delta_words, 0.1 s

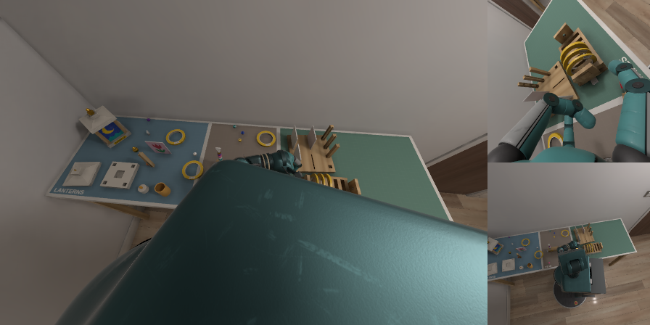R 212 557 268, 79 61 6, -59 78 -23, 104, tips 0 28 102, 67 38 153, -66 38 153. Base. Head -72 61. Camera 740, 0 88 48, 100 0 0

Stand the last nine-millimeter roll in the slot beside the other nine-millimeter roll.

R left 44 up 8 away 7 tipnear 3 ccw 8 tipright 1 open 1t500500500i501500500m500500501 B500500500
